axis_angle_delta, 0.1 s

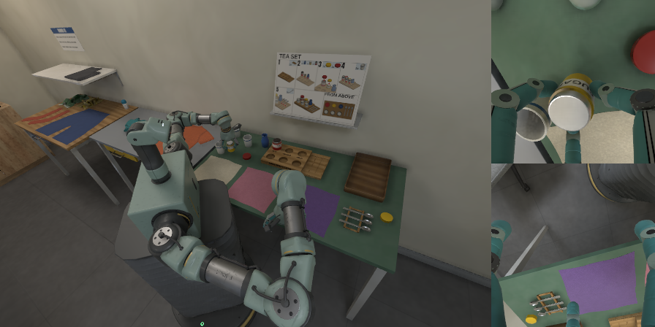R 410 -190 197, 0 0 -100, 0 100 0, 142, tips 0 -82 147, 71 41 147, -71 41 147. L 283 552 70, 3 25 -97, 80 -58 -12, 42, tips 0 29 146, 25 -14 146, -25 -15 146. Base. Camera 271 -587 892, 6 75 -66, 97 -19 -13

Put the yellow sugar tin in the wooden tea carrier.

right rotation: 0.71 -0.70 -0.08 0.1
left position: 1.1 -0.9 2.1; rotation: -0.02 0.01 -1.00 3.5; gripper: 2.7; thumb: 0.0 -1.2 -0.5; index: -1.5 0.8 -0.6; middle: 1.6 1.0 -0.7
base: 0.0 0.0 0.0
